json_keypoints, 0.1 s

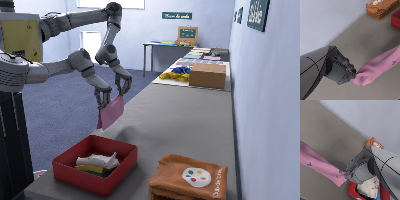R 561 -15 187, -9 0 -100, 100 1 -9, 0, tips 17 43 134, 26 54 136, 6 55 135, -12 52 131. L 560 207 186, -9 0 -100, -100 -1 9, 0, tips 17 -44 134, 26 -54 136, 6 -53 135, -11 -51 132. Base. Camera 1107 -946 586, -30 90 -33, 95 33 3
{"right": {"points": [572.2, -15.6, 306.5, 551.3, -15.2, 188.0, 571.2, -15.0, 186.1], "thumb": [17.3, 43.2, 134.4], "index": [26.5, 53.7, 135.6], "middle": [6.3, 54.6, 135.2], "ring": [-11.7, 51.7, 131.5]}, "left": {"points": [571.4, 207.4, 305.7, 550.3, 207.3, 187.2, 570.2, 207.5, 185.3], "thumb": [17.4, -43.6, 134.1], "index": [26.3, -54.2, 135.7], "middle": [6.2, -52.5, 134.9], "ring": [-11.1, -51.2, 131.5]}, "base": [0.0, 0.0, 0.000]}

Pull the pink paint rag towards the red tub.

{"right": {"points": [559.3, -17.6, 299.7, 534.4, -17.6, 181.9, 554.5, -17.3, 179.4], "thumb": [21.4, 75.8, 118.9], "index": [19.4, 33.7, 126.3], "middle": [5.4, 46.1, 130.8]}, "left": {"points": [557.8, 204.8, 300.0, 533.7, 205.0, 182.0, 553.6, 205.2, 179.7], "thumb": [21.5, -75.0, 118.1], "index": [19.7, -34.9, 126.5], "middle": [5.4, -44.5, 130.5], "ring": [-11.1, -51.1, 131.5]}}
